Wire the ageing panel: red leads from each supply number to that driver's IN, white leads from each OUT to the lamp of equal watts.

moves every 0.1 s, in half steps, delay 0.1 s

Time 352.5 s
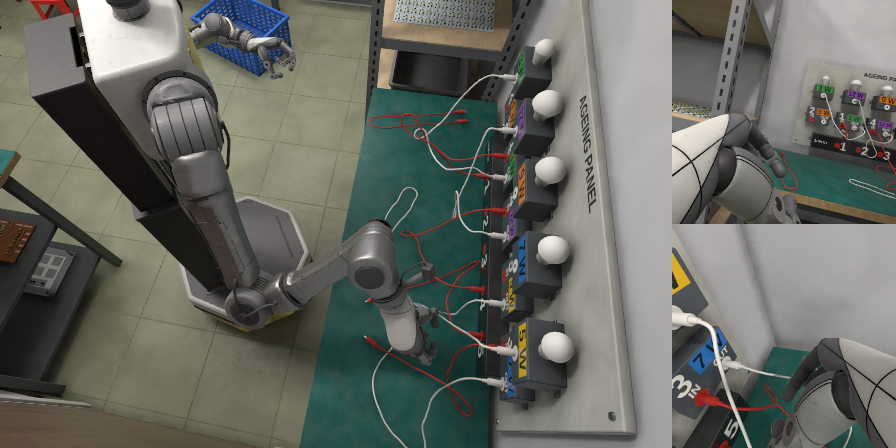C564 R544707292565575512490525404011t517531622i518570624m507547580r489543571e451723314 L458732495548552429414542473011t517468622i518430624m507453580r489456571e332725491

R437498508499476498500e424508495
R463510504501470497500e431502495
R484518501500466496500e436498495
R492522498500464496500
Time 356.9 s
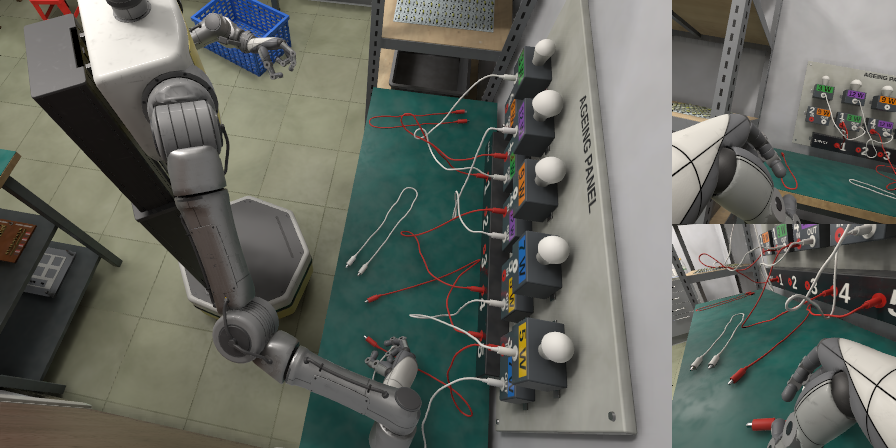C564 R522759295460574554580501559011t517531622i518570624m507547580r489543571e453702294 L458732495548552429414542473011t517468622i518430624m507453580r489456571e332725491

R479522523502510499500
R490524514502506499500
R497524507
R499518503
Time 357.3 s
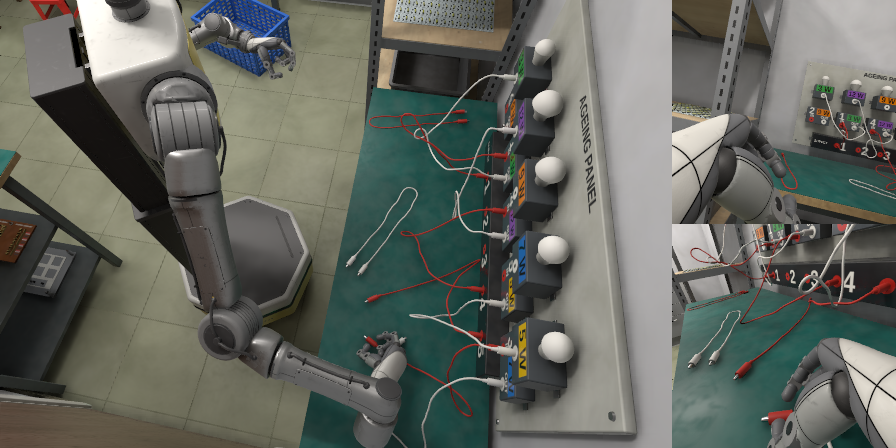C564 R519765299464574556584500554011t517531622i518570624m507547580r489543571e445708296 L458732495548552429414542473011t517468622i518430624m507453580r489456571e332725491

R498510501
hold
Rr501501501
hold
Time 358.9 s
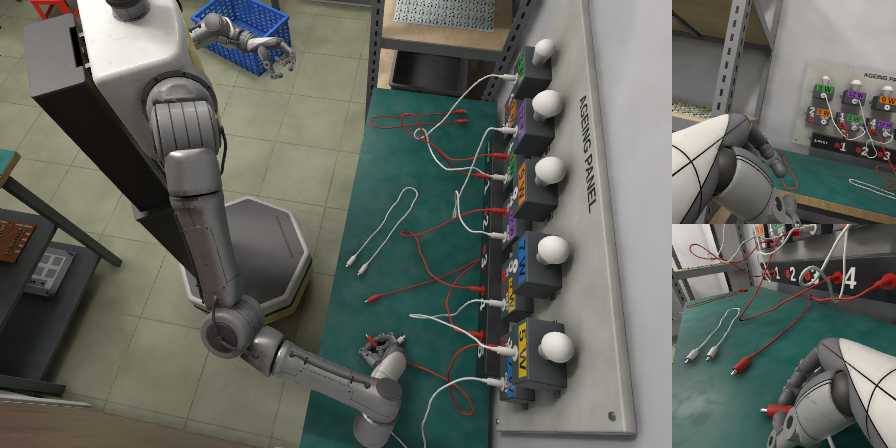C564 R519766299464575556584499555000t518539622i520560623m507547577r489544568e445708297 L458732495548552429414542473011t517468622i518430624m507453580r489456571e332725491

R496502500t505536479i507468475m500500497r500500497
Rt505535479m500500497r500500497
Rt505535479m500500497r500501497
Rt505535479m500500497
Rt505535479m500500497r500501497
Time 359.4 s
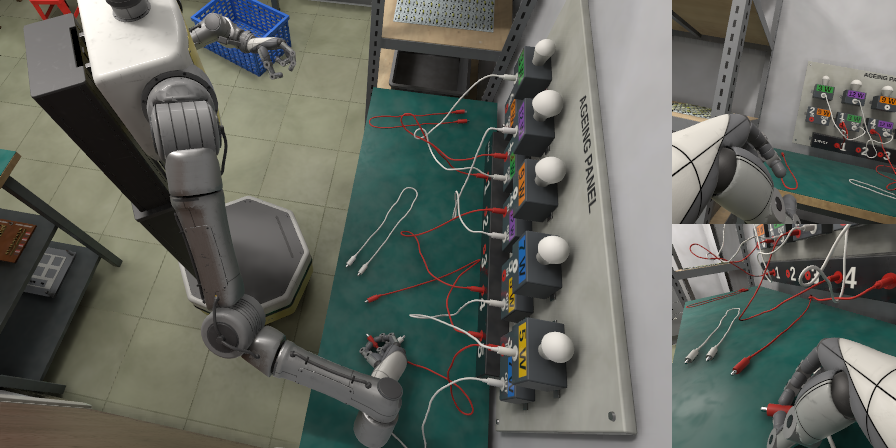C564 R519766299464575556584499555000t518540622i519561623m507547573r489545565e445708297 L458732495548552429414542473011t517468622i518430624m507453580r489456571e332725491

Rt505535479m500500497
Rt505535479m500501497r500501497
R496498500t504532482i507470479
R496494500t503527486i505474484m500501498r500501497
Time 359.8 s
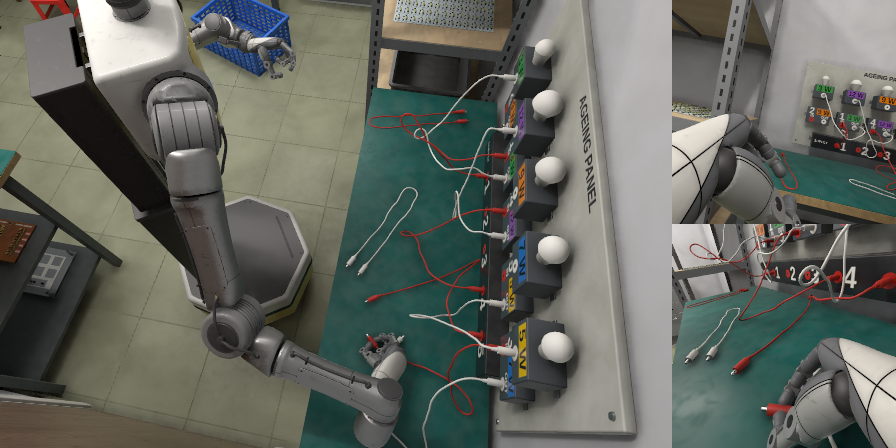C564 R519766299464575556584499555000t518540622i519561623m507547569r488546563e445708297 L458732495548552429414542473011t517468622i518430624m507453580r489456571e332725491

R498480501501502502500t502522490i504479488m500501499
R501458502501504502500t502520491i504481489
R505436504502508503500t502519492i503483491
R511416507504512507500t502517492i503484491
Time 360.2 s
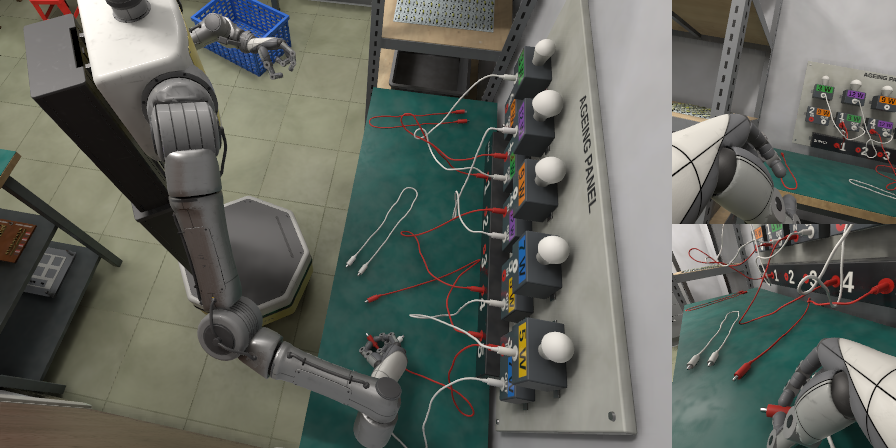C564 R519762299464574557584500553000t518539623i519560623m507548568r488547560e443707295 L458732495548552429414542473011t517468622i518430624m507453580r489456571e332725491

R515404509505516509500t502516493i503485492
R517398508505520509500t502516493
R520396509508520509500t502515494i503486493
R518396510508520509500t502515494
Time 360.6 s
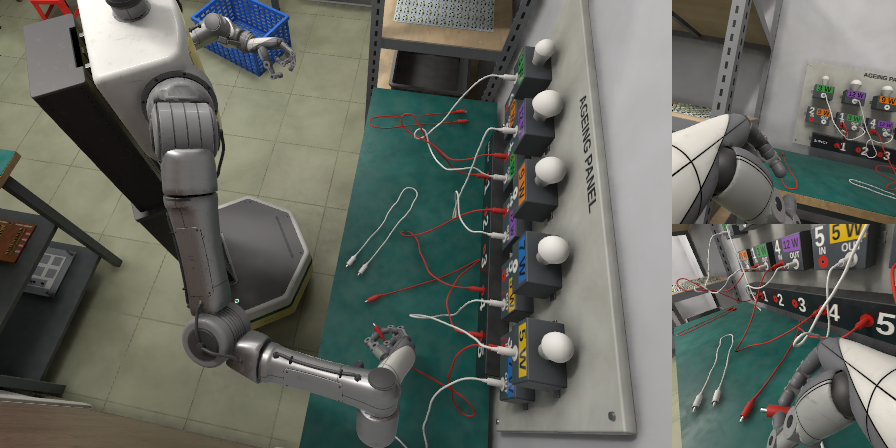C564 R523739301468570564591504542000t518539623i519560623m507549568r488547560e438701290 L458732495548552429414542473011t517468622i518430624m507453580r489456571e332725491

R518396510506520510500t502515494i502487493
R518394510506520510500t501514494
R517402513508520509500t501514494
R517418516508522509500t502514495
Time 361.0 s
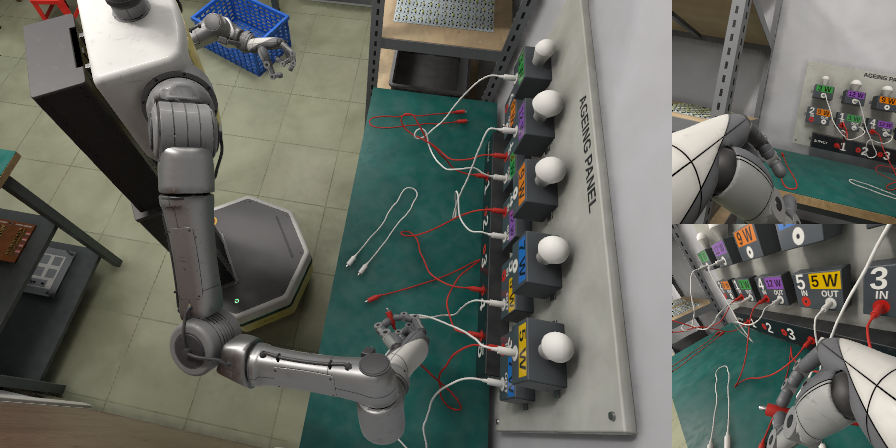C564 R527719303472565570595509530000t518539623i521560624m507549568r488547560e436696286 L458732495548552429414542473011t517468622i518430624m507453580r489456571e332725491

R513444520509524511500t502514495
R509480530510526513500t502514494
R507506538510530513500
R505522542509532515500
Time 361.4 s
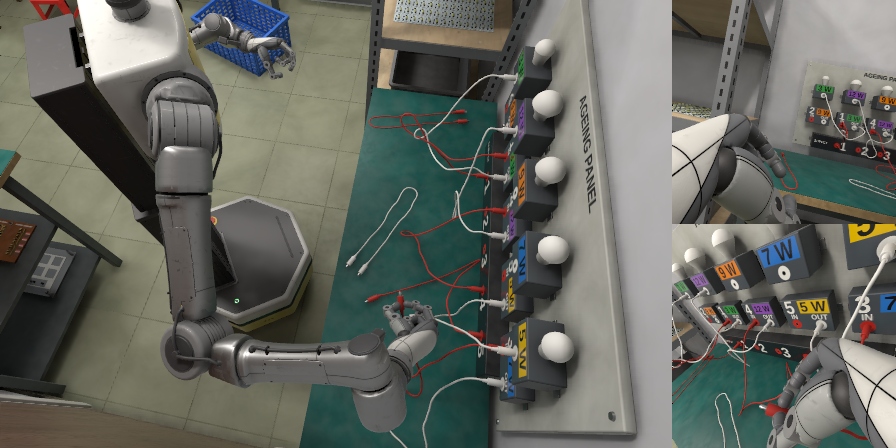C564 R531707309481558579598517510000t518539623i520560624m507549568r488547560e431695286 L458732495548552429414542473011t517468622i518430624m507453580r489456571e332725491

R501528544509532515500
R501528544509534515500
R503528543509534515500t502512495i502489494
R503528543510532513500t502513494i502488493
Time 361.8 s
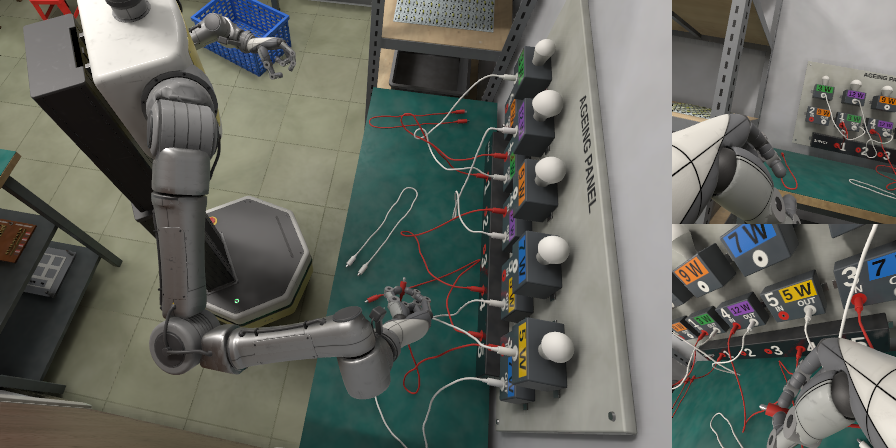C564 R533713318496551586595529488000t518539623i520560624m507549568r488547560e424700289 L458732495548552429414542473011t517468622i518430624m507453580r489456571e332725491

R501530544509532515500t501509496i501491495
R502528546509532515500t501506498i500494497
R504528545509532515500t501507498i500493497e481538533
R504528545509534515500i501494497
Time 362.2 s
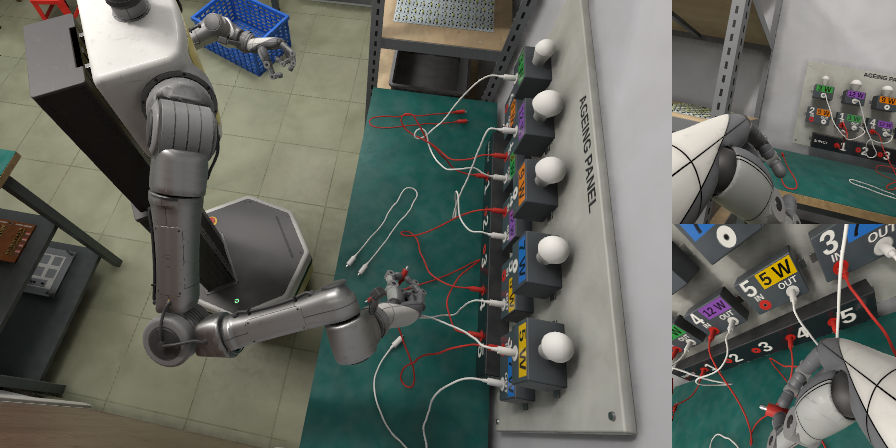C564 R534719327511544589585541468000t518539623i519560624m507549568r488547560e419706295 L458732495548552429414542473011t517468622i518430624m507453580r489456571e332725491

R502526546509534515500
R502526546509532515500
R502526546509532515500
R503528547509532515500
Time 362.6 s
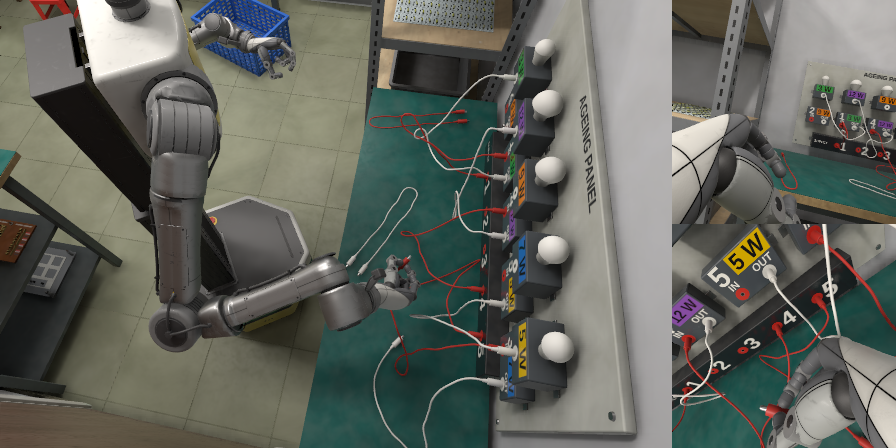C564 R536725337528540587570553452000t518539623i519560624m507549568r488547560e417716305 L458732495548552429414542473011t517468622i518430624m507453580r489456571e332725491

R503528547509532515500
R504526545508532516500t501507497i501493496
R505526546508532516500t501508497i501492496
R505528546509532515500t501509496i501491495
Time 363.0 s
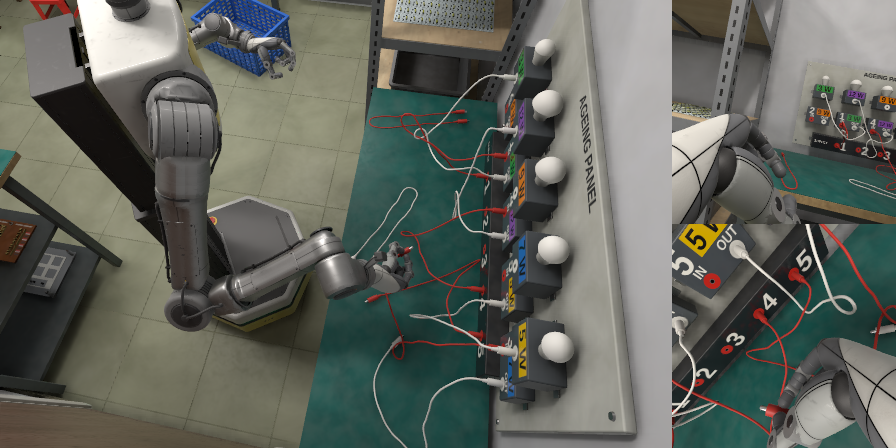C564 R538731345543539582552563443000t518539623i519560624m507549568r488547560e418724315 L458732495548552429414542473011t517468622i518430624m507453580r489456571e332725491

R503528547509532515500t502511496i502490495
R503526547509532515500t502512495i502489494
R508526544509532515500t502513495i503487493
R514524538507530515500t502514495
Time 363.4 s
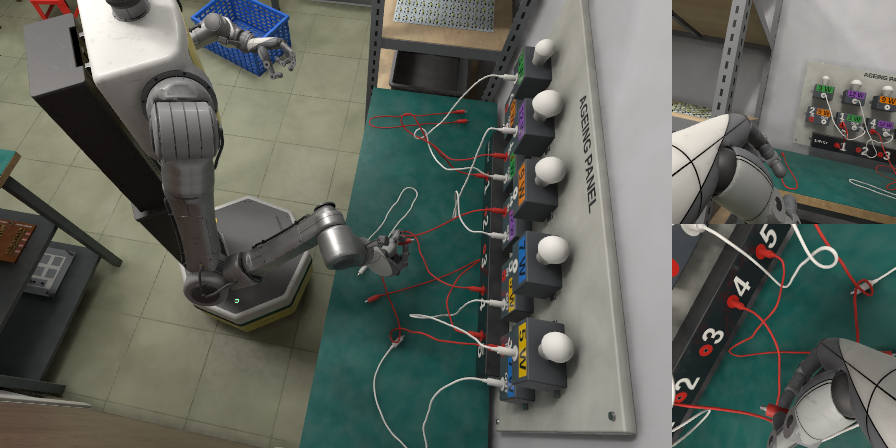C564 R539737355557539572529572438000t518539623i519560624m507549568r488547560e421734332 L458732495548552429414542473011t517468622i518430624m507453580r489456571e332725491

R528520527506526513500t502512495i502488494e543518544
R550512512507522512500t502513495i501487493e564510524
R569508497506520510500e580504519
R580504488505518509500t502511495i501488493e588500516
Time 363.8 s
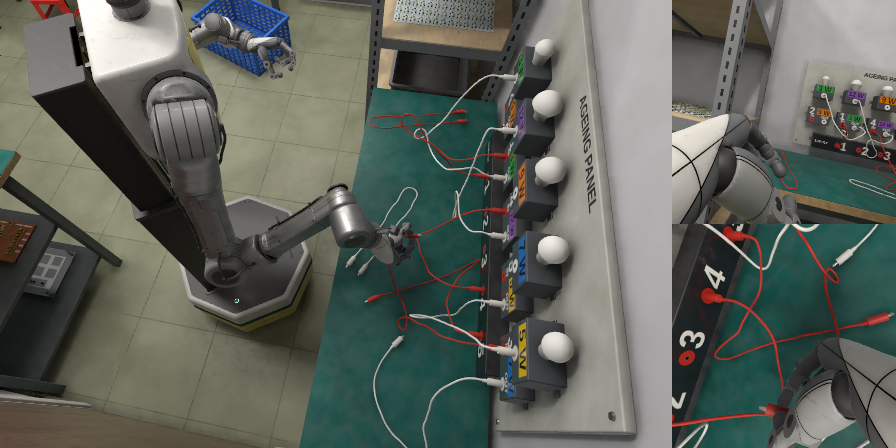C564 R546741361567541562509578438000t518539623i520560624m507549568r488547560e431738343 L458732495548552429414542473011t517468622i518430624m507453580r489456571e332725491

R583502486504516507500t502512495i499487493e590496513
R582500485504516507500t503513494i500487492e588490514
R579500484504518507500e587486515
R578500485503516508500
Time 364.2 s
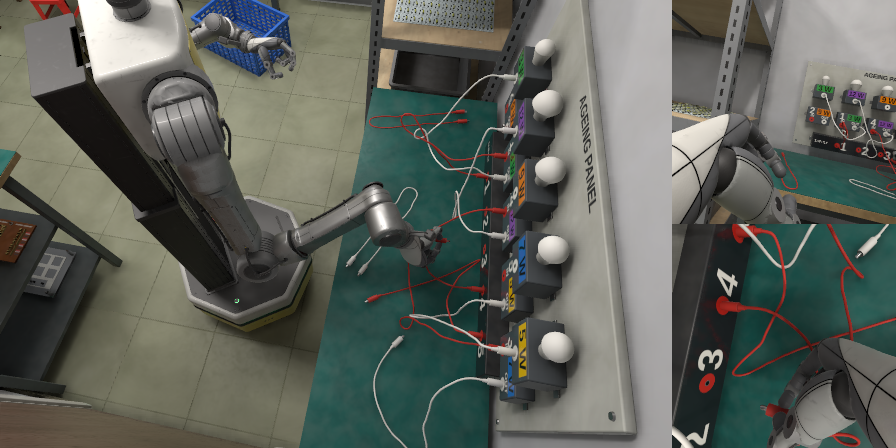C564 R567743357572543554495581442000t518539623i520560624m507549568r488547560e454737347 L458732495548552429414542473011t517468622i518430624m507453580r489456571e332725491

R565500488501514506500
R544498492502510503500
R523498495501506502500
R508498497t503511496i499488493
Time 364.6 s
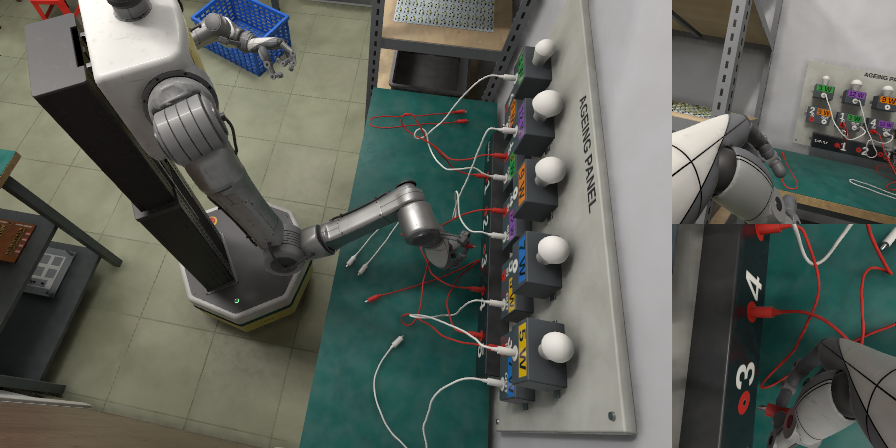C564 R580743355575545548486582444000t518539623i522560624m507549568r488547560e466734349 L458732495548552429414542473011t517468622i518430624m507453580r489456571e332725490

Rt502508498i498492496
Rt503506498i499493496
Rt503507498i501494497
Rt503507498
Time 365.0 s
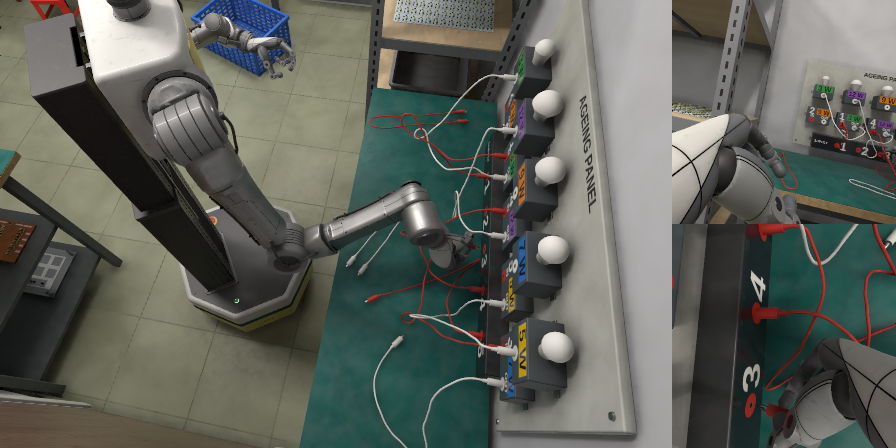C564 R581743354575546548486582444000t518538623i519560624m507549568r488547560e466734349 L458732495548552429414542473011t517468622i518430624m507453580r489456571e332725490

Rt503507498
Rt503507498
R499496498501496502500t503507498
R502496496502490503500t503506498
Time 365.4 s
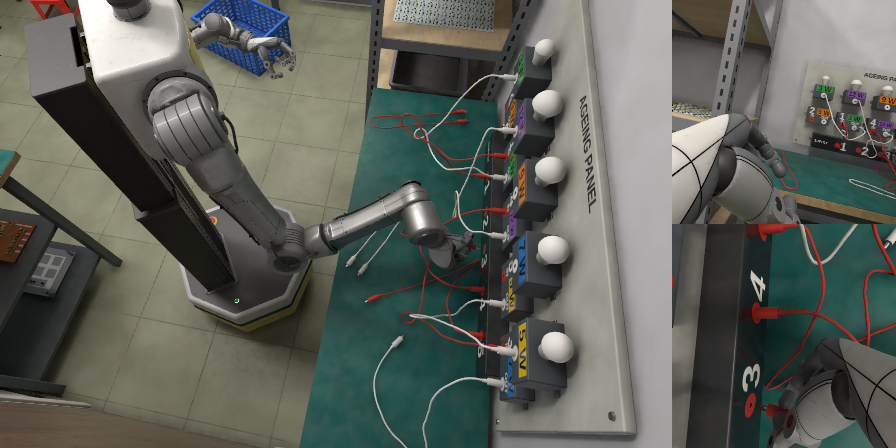C564 R581743355575546548486582444000t518539623i519560624m507549568r488547560e466734349 L458732495548552429414542473011t517468622i518430624m507453580r489456571e332725491

R506496494500488504500t502506498
R505498492500488504500t502506497
R503496493500486504500t502506498
R506494494500488504500t502506498
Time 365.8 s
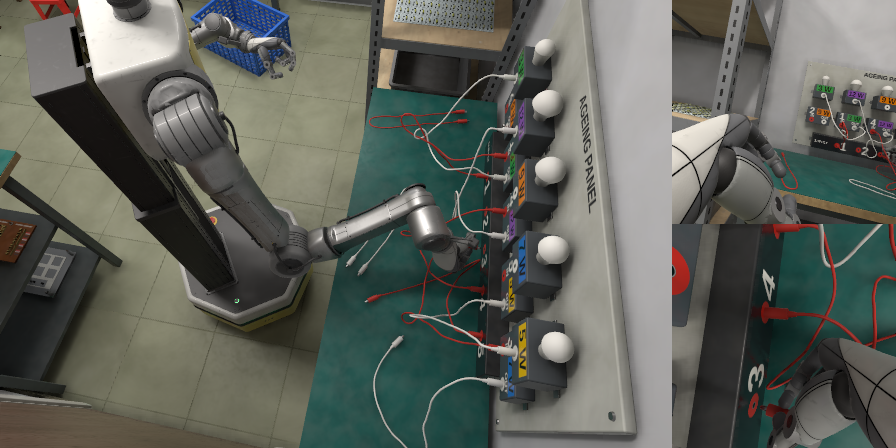C564 R582743354570548554488582444000t518539623i519560624m507549568r488547560e468732346 L458732495548552429414542473011t517468622i518430624m507453580r489456571e332725491

R507496496t502507498
R508498497500498500500t502507498
R506498499500498500500t502507498
R506498499t502506498
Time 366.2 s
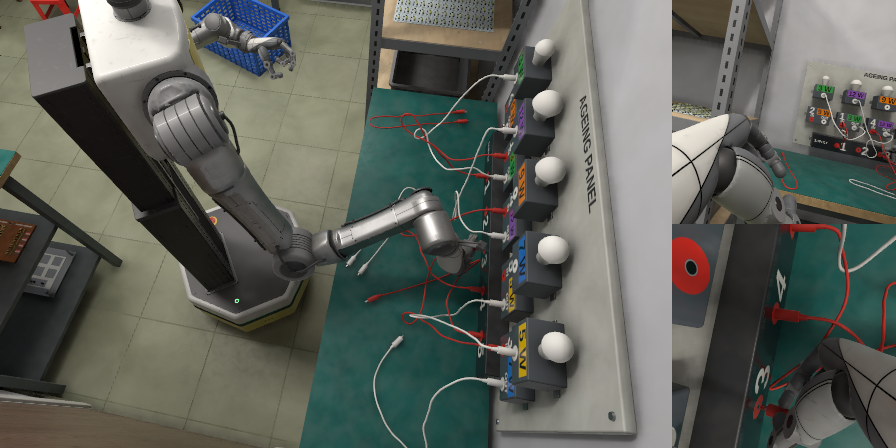C564 R584743353565549558490582443000t518539623i519560624m507549568r488547560e472730344 L458732495548552429414542473011t517468622i518430624m507453580r489456571e332725491

Rt502506498
Rt502506498
Rt503508497i502492496
Rt503508497
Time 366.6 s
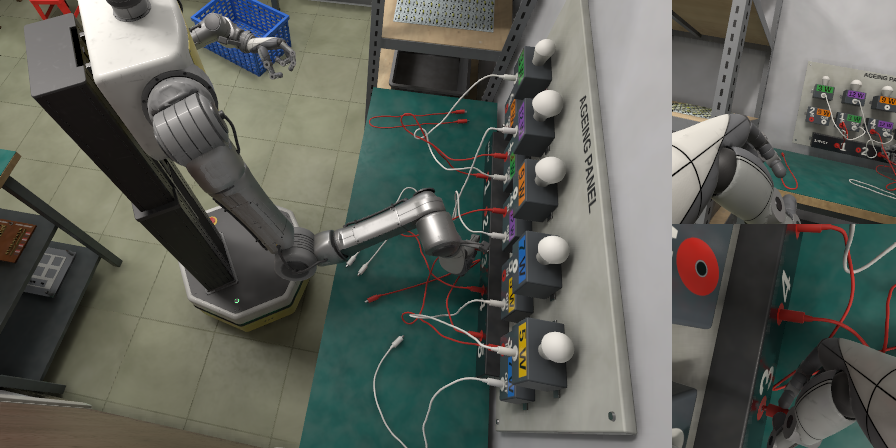C564 R584743353565549558490582443000t518538623i519560624m507549568r488547560e472730344 L458732495548552429414542473011t517468622i518430624m507453580r489456571e332725491

Rt503512495i502488493m500500501r500499501
Rt504522490i504479486m500500502r501499502
Rt505529485i506474481
Rt504524489i505478485m500500499r500501499
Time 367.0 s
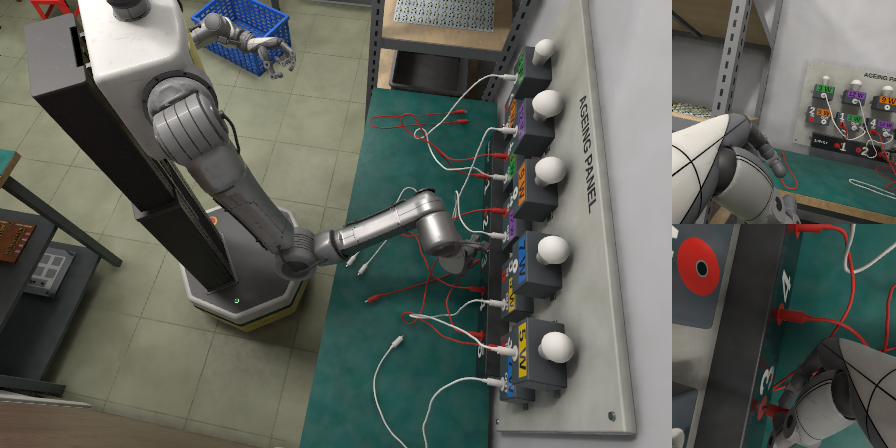C564 R584743353565549558490582443000t518539623i519560624m507548568r489546561e472730344 L458732495548552429414542473011t517468622i518430624m507453580r489456571e332725491

R502498499t504518492i504482489
R506498499
R510498496t504522490i505479487
R514498496t504526488i505476484
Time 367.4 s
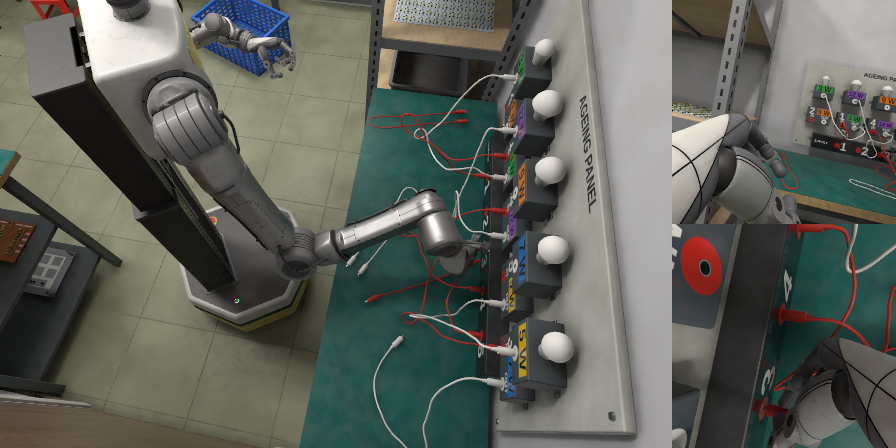C564 R585743353565549558490582443000t518539623i519560624m507548567r489547560e473730344 L458732495548552429414542473011t517468622i518430624m507453580r489456571e332725491

R517498497t505529485i506474481
R517498497t505532482i507471477
R514496496t505536479i508469475
Rt505537478i508468474
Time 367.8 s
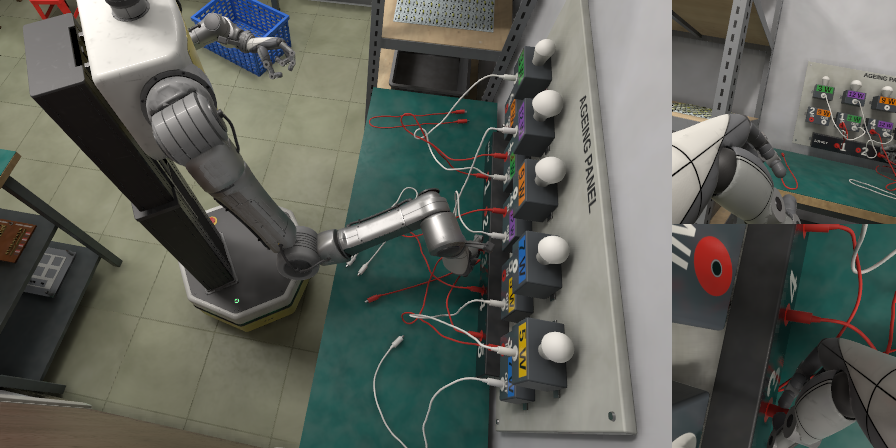C564 R586743353565549558490582443000t518539623i519560624m507548567r489547560e474729344 L457732495548552429414543473011t517468622i518430624m507453580r489456571e332725491

R514498496t505537478
Rt505537478
Rt505537478
Rt504529485i506474482
Rt501510496i502490495
R511498495t500499500i500501500e506494494
R506498499e503496493
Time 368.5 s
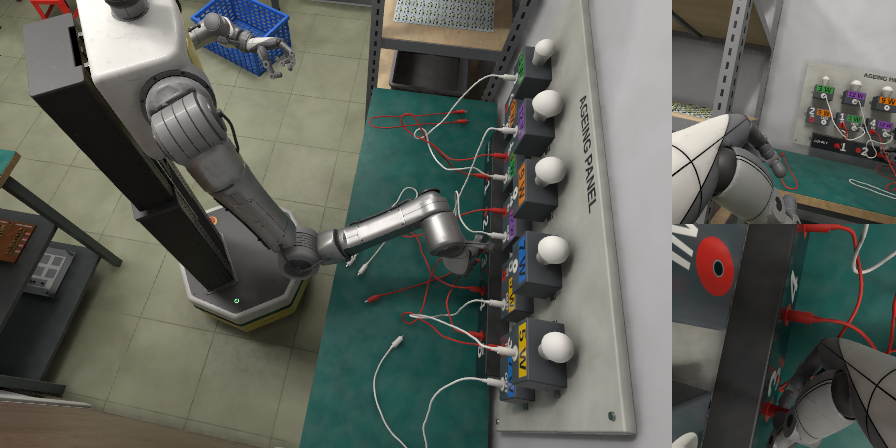C564 R587743352565549558490582443000t518539623i519560624m507548567r489547560e475728343 L458732495548552429414543473011t517468622i518430624m507453580r489456571e332725491

R496498500t500499500i500501500
R485496502t500499500i500502500
R477494500t499497500i499504500
R462488495500498500500t499493500i499507500m500499504r500498503
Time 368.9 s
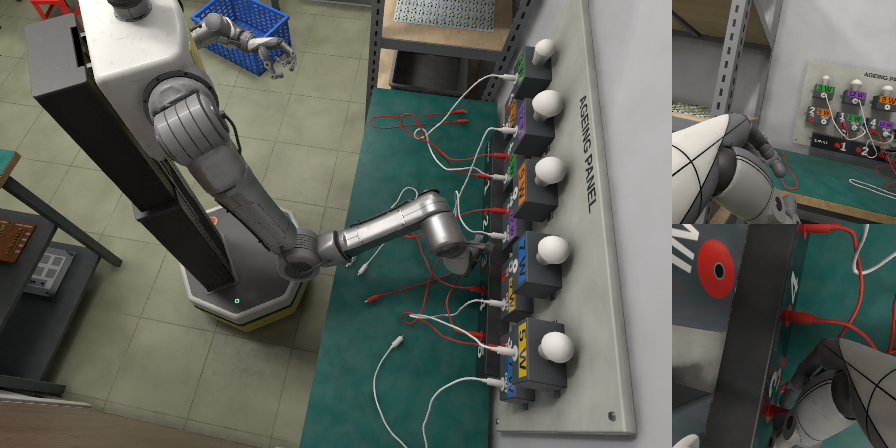C564 R586743352565549558490582443002t517537623i519562624m507548567r489547560e474729343 L458732495548552429414542473011t517468622i518430624m507453580r489456571e332725490

R446482493497498499500t499494499i499507500m500499506r500497507
R425482500494496499500t499497499m500500508
R408482510493494497500m500500507r501498507e426522487
R397482516492492495500m500500506r501499505
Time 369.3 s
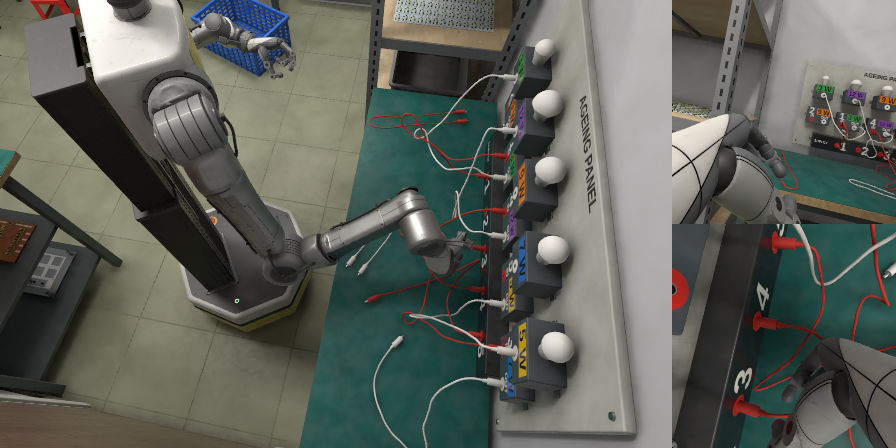C564 R573740352564550558491580441011t516531622i518569624m507548574r489544567e465732342 L458732495548552429414542473011t517468622i518430624m507453580r489456571e332725490

R392482520491490496500m500499504
R392482520491490496500m500500502r500500502
R393484517490490495500m500500502e408510491
R399484508490490495500e410504483
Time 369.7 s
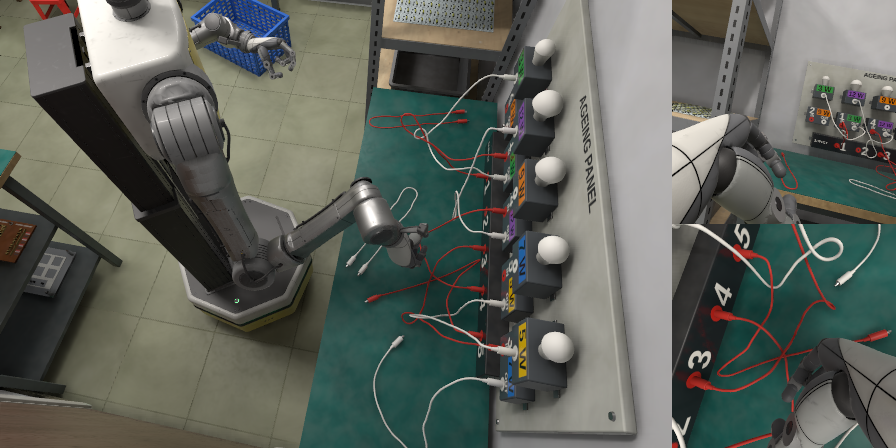C564 R550736356563552558498576434011t517532622i518570624m507547579r490543571e446736340 L458732495548552429414542473011t517468622i518430624m507453580r489456571e332725491

R410484492487488494500e414496475
R434486458481484493500e424482453
R458488427478480490500
R474488405475478490500
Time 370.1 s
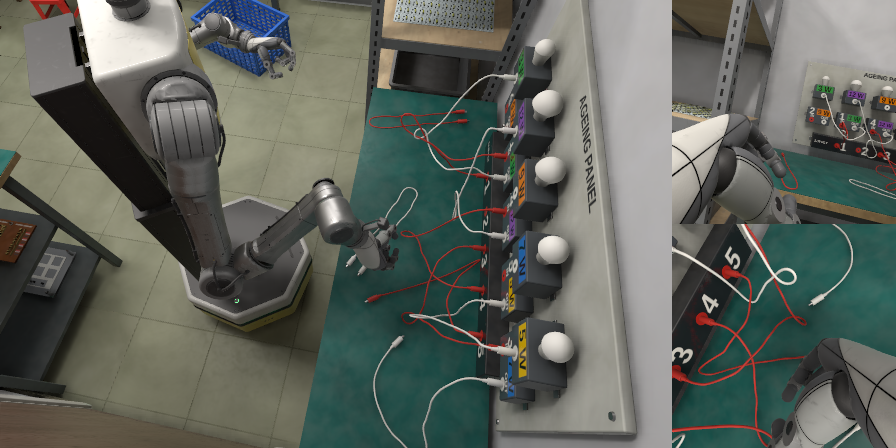C564 R532733348559557557511565424011t517532622i518570624m507547580r489543571e424733330 L458732495548552429414542473011t517468622i518430624m507453580r489456571e332725491

R481488394474478488500
R482488391473478486500e435448425
R480488392470478486500
R480486392470478486500
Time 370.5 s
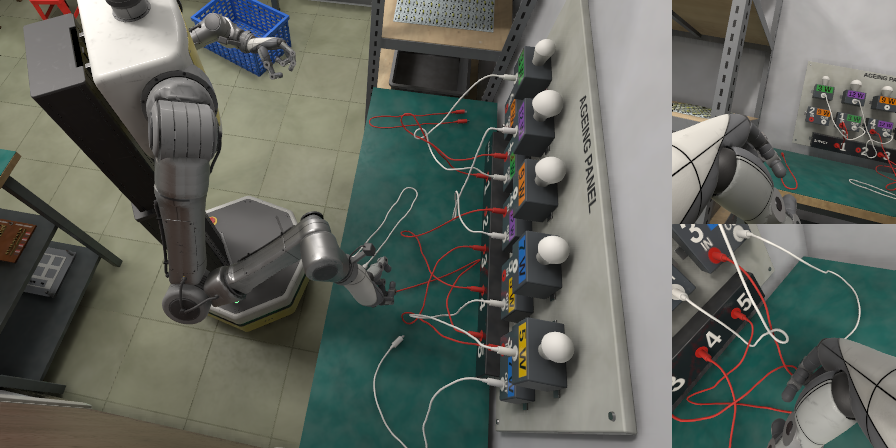C564 R528731325555563554530546416011t517532622i518570624m507547580r489543571e410722314 L458732495548552429414542473011t517468622i518430624m507453580r489456571e332725491

R481490394471478487500
R484504402471478487500
R486524412473480486500
R489552425472480485500
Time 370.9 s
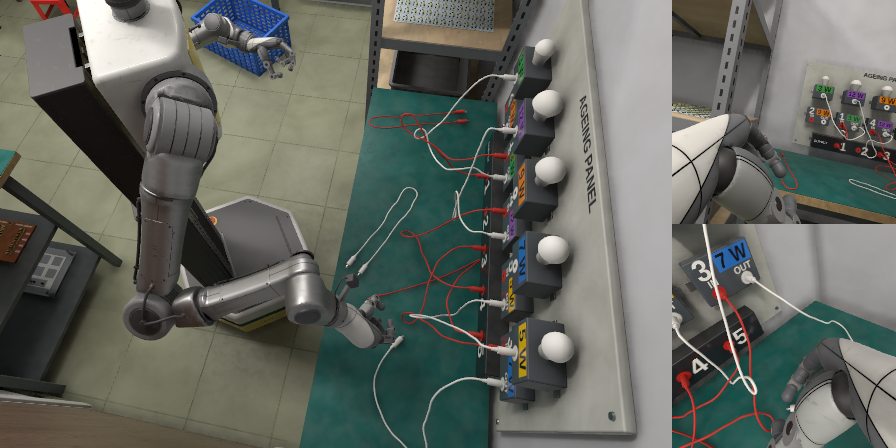C564 R524732303552569549548524416011t517532622i518570624m507547580r489543571e399712306 L458732495548552429414543473011t517468622i518430624m507453580r489456571e332725491

R492578441473480486500e469494510
R505588459475482490500e492508514
R518586472479486489500e513520518
R522566486486490492500
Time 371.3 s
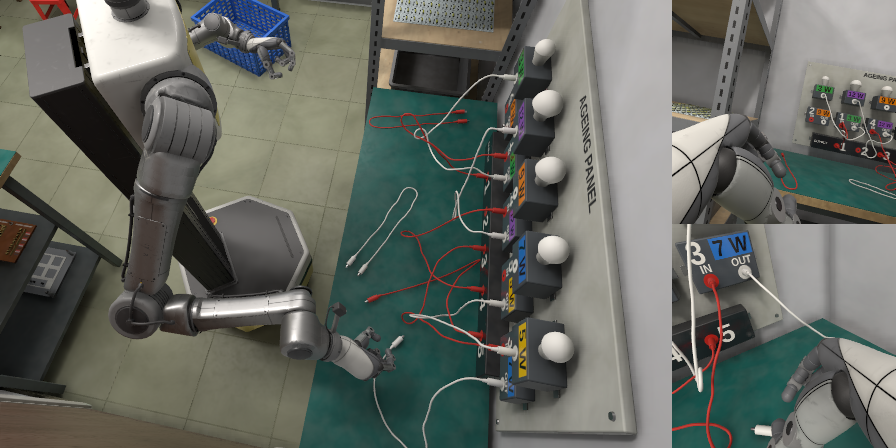C564 R525750292552573544561504421011t517532622i518570624m507547580r489543571e397712308 L458732495548552429414543473011t517468622i518430624m507453580r489456571e332725491

R518544498491496496500
R511520503
R502506503
R499500503500500500500
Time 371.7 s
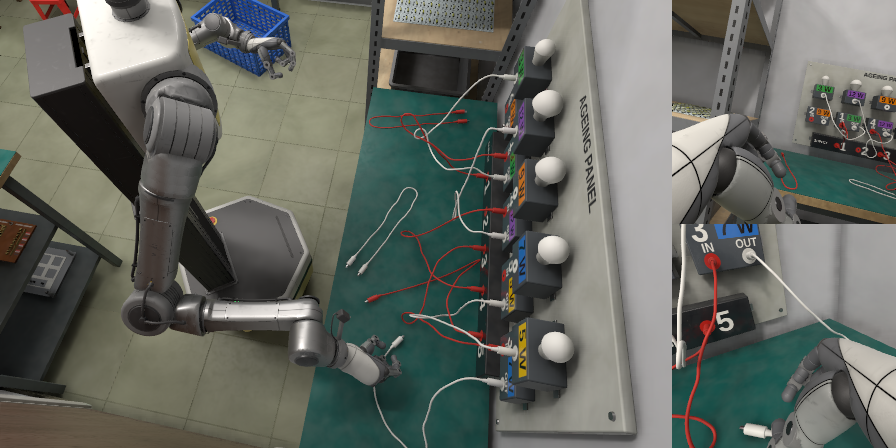C564 R528755291552574542563500422011t517532622i518570624m507547580r489543571e399715309 L458732495548552429414542473011t517468622i518430624m507453580r489456571e332725491

hold
R501500502
R508506509500498500500
R515514521500496500500
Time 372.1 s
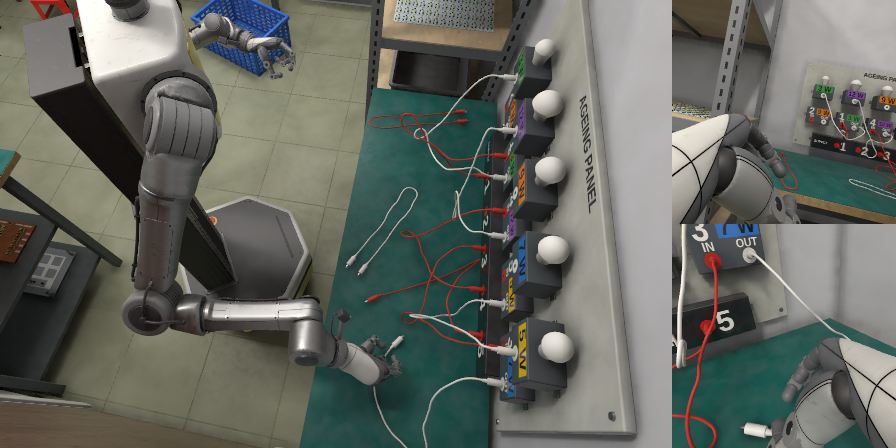C564 R529756292552574542563500423011t517532622i518570624m507547580r489543571e400715309 L458732495548552429414543473011t517468622i518430624m507453580r489456571e332725491

R523522530500494500500
R527530533500494500500
R520530525
R507528512500498500500
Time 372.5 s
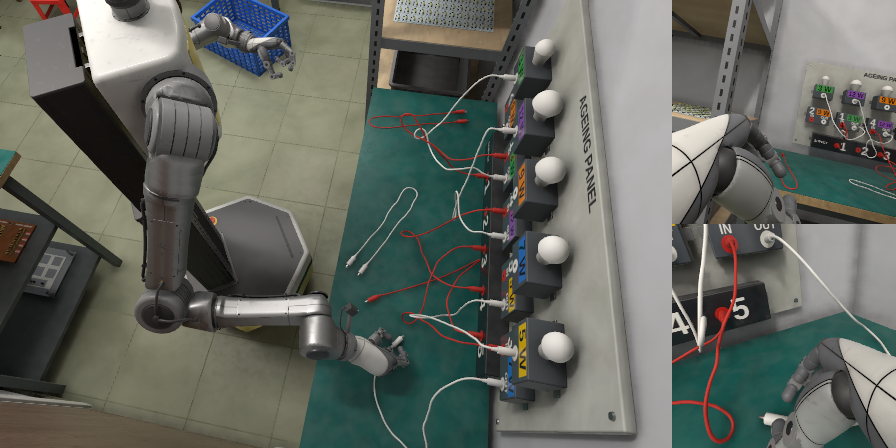C564 R533762298550574544566500425011t517532622i518570624m507547580r489543571e404718311 L458732495548552429414542473011t517468622i518430624m507453580r489456571e332725491

R500522504
R498516501
R500508500
hold
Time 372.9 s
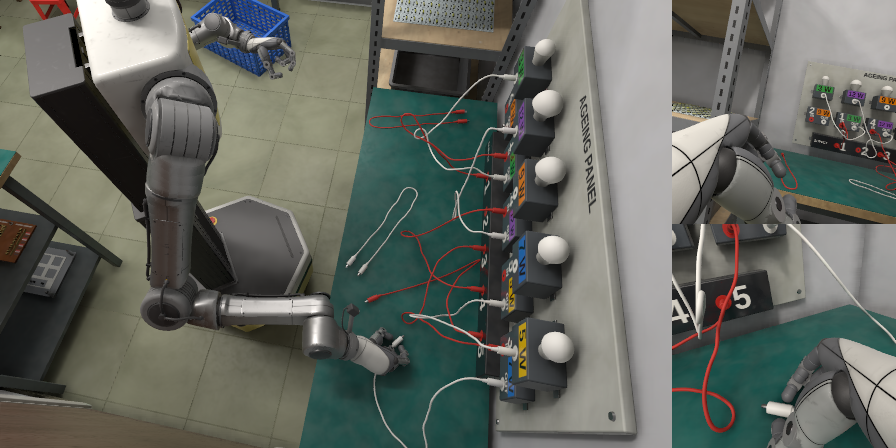C564 R534766299550574545567500425011t517532622i518570624m507547580r489543571e405720313 L458732495548552429414543473011t517468622i518430624m507453580r489456571e332725491

hold
Rt500501500i500498500
Rt501504500i501495500
hold
Ri501495500
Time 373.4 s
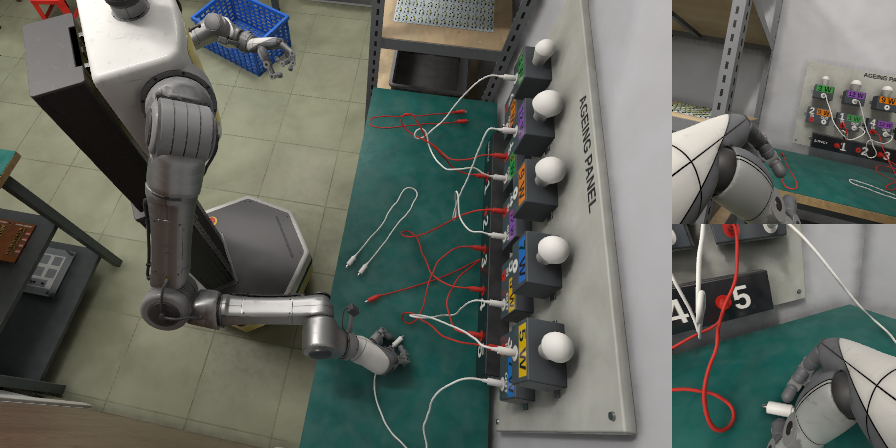C564 R534766299550574545567500425008t517533622i519567624m507547580r489543571e406720313 L458732495548552429414543473011t517468622i518430624m507453580r489456571e332725491

Rt500504501i500495500
Ri500495500
Rt500504500i500495500
Rt500501500i500499500
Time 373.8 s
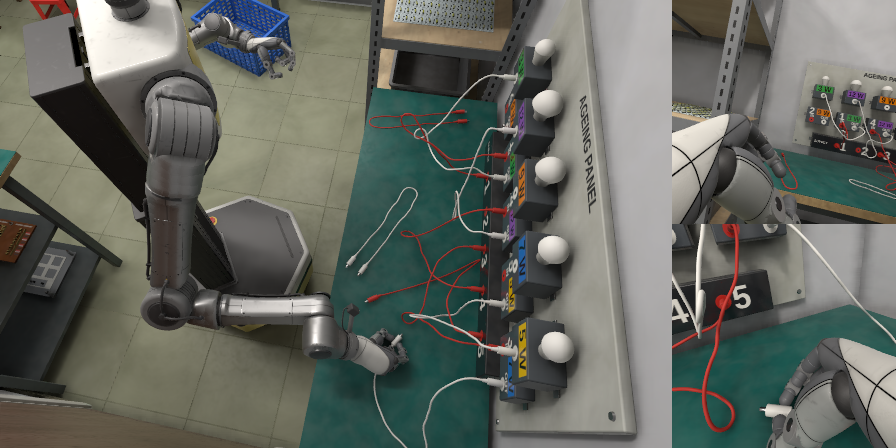C564 R534766299550574545567500425003t517536622i519563624m507547580r489543571e406720313 L458732495548552429414543473011t517468622i518430624m507453580r489456571e332725491

Rt500506498i501494497m500500498r500500499
Rt501511496i502489494m500500496r500500497
Rt501514495i502487493
Rt501513496m500500497r500500497
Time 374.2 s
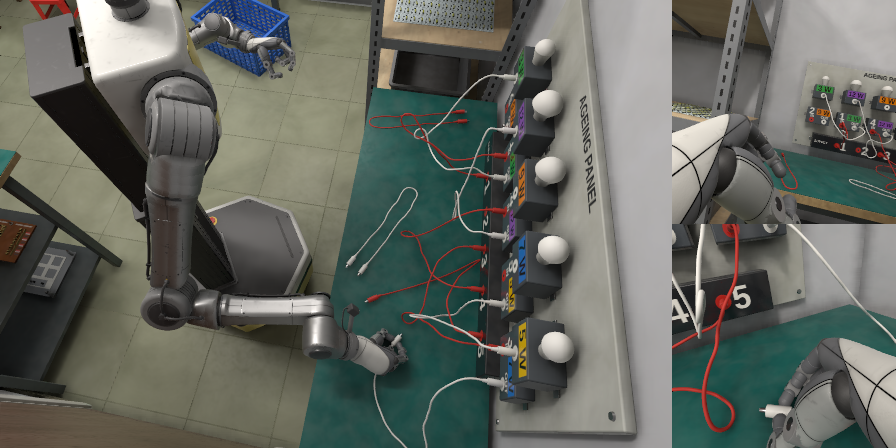C564 R534766299550574545567500425001t517537622i519560623m507547578r489543570e406720313 L458732495548552429414543473011t517468622i518430624m507453580r489456571e332725491

Rt501513496i502488494m500500497r500500497
Rt501513496m500500497r500500497
Rt501513496m500500497r500500497
R500500500t501513496m500500497r500501497
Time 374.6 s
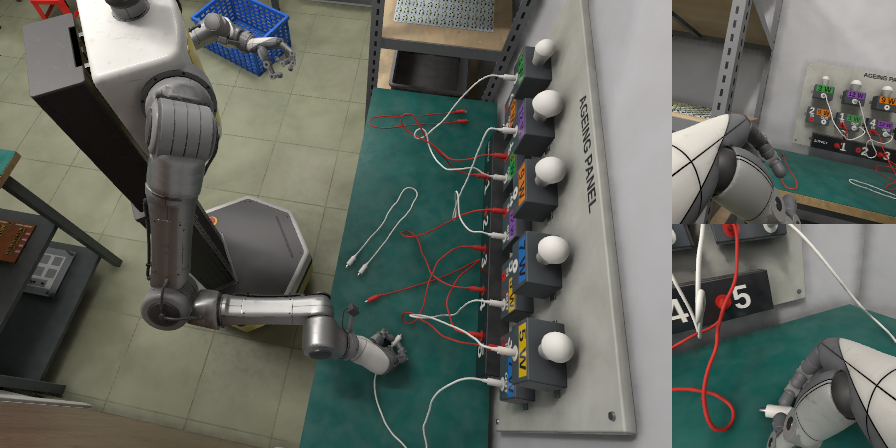C564 R534766299550574545567500425000t518538622i519560623m507547574r489543566e406720313 L458732495548552429414543473011t517468622i518430624m507453580r489456571e332725491

R500494500t501513496m500500497r500501497
R500486500t501513496m500500497r500501497
R501464502502502499500t501509497i502492496m500500497r500501497
R503442505504506500500t500505498i501495497m500501497
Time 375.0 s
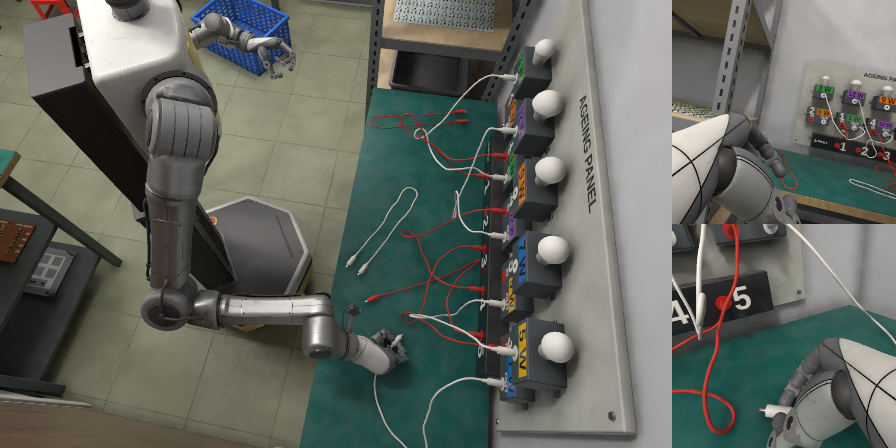C564 R534765299550574545566500425000t518538622i519560624m507547571r489544563e405720313 L458732495548552429414542473011t517468622i518430624m507453580r489456571e332725491

R507420507509510504500t500505498r500501499
R512402509512514504500t500507498i501493497r500502499
R515394512512516504500t501508497i502492496e522488475
R516392514513516506500t501510497i502490496e530484469
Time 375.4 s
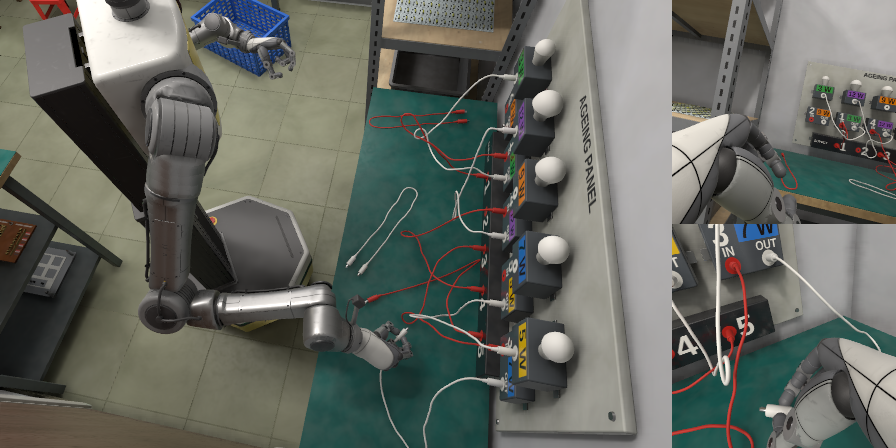C564 R536746300553572545559507420001t518537622i519561624m507548568r489546560e407718309 L458732495548552429414543473011t517468622i518430624m507453580r489456571e332725491

R517392513515516505500t501511496i502489495e538484467
R517390513515516505500t501512496i501488494
R515392512515516505500t501512495i502488493
R516392514515516505500t501512496
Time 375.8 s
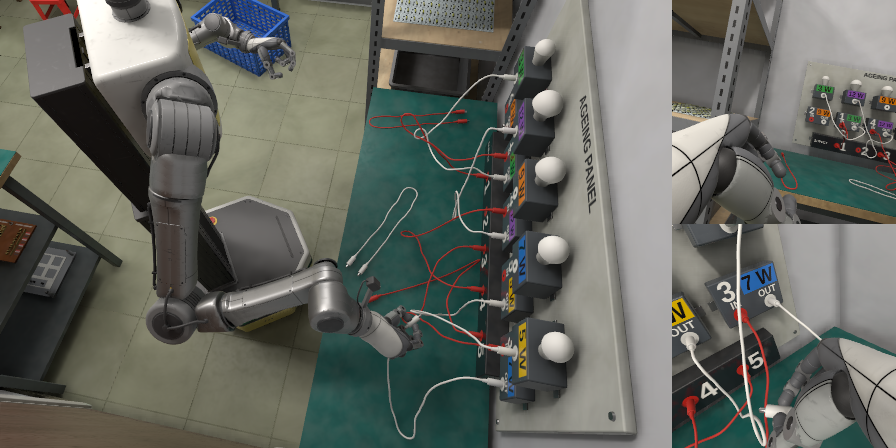C564 R540722303556569546548518414000t518538622i519560624m507548568r489547560e417714302 L458732495548552429414542473011t517468622i518430624m507453580r489456571e332725491

R514402519518518506500t501512496
R512412528519520507500t501512496i502488494e570476473
R510426536521522508500t501512496e571480482
R508440544523526507500t501513495e576488493
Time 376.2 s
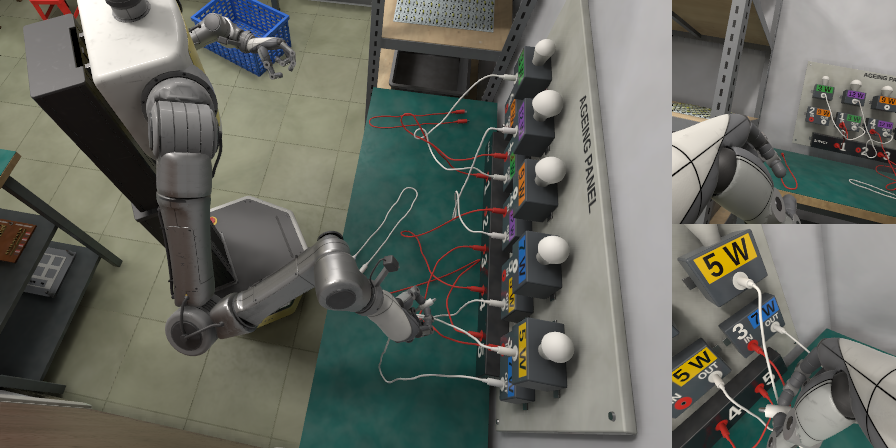C564 R542704306559566546536530412000t518538622i520560623m507548568r489547560e428711298 L458732495548552429414542473011t517468622i518430624m507453580r489456571e332725491

R508446547524528509500
R508448547524526509500e577476488
R508450547524526509500e567450471
R508452547525526510500e561436465
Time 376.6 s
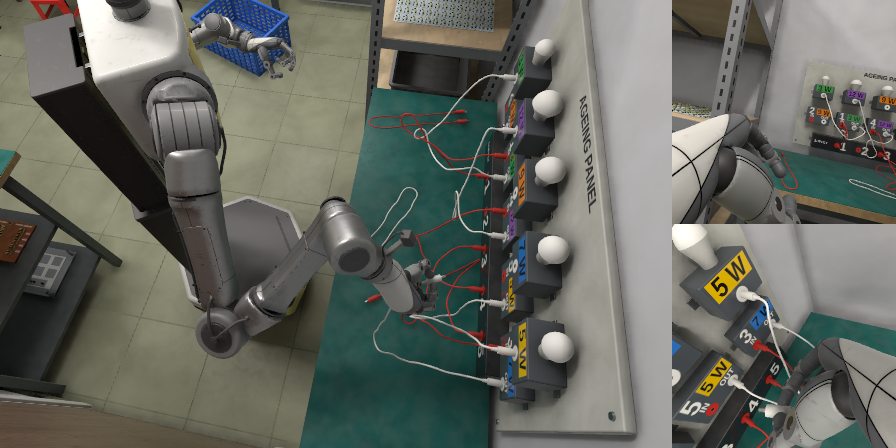C564 R545690317566560545513549414000t518538622i520560624m507548568r489547560e447705294 L458732495548552429414542473011t517468622i518430624m507453580r489456571e332725491

R521458538524524509500e559436470
R537470526521522508500e560442479
R559484508518518506500e560460494
R574496494515516505500
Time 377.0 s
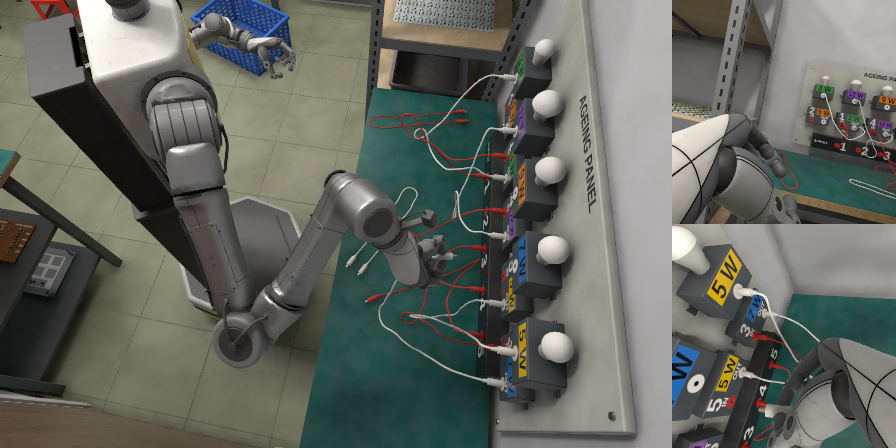C564 R551683324570557542495563423000t518538622i520560624m507548568r489547560e460693290 L458732495548552429414542473011t517468622i518430624m507453580r489456571e332725491

R579502487512514504500
R576502486511512503500
R558502490508508502500
R535500495504506500500
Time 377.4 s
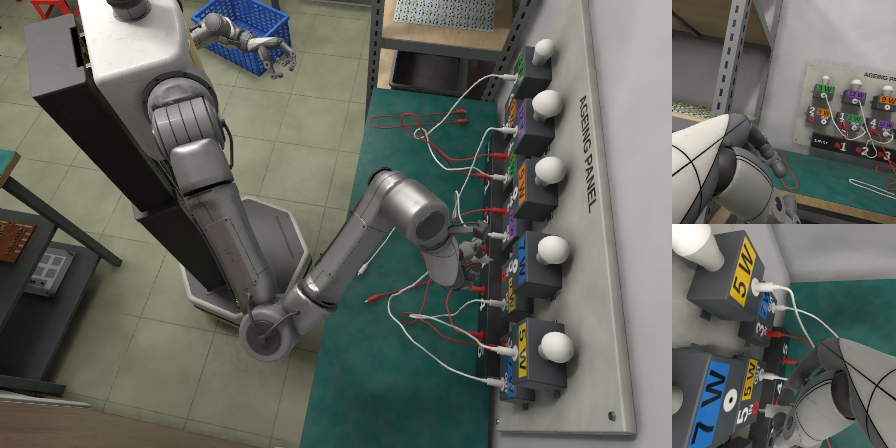C564 R569683321572556540485570430000t518538622i520560624m507548568r489547560e472690293 L458732495548552429414542473011t517468622i518430624m507453580r489456571e332725491

R512498497
Rt502511496i500490495
Rt502507498i500494497
Rt502505499i500495498
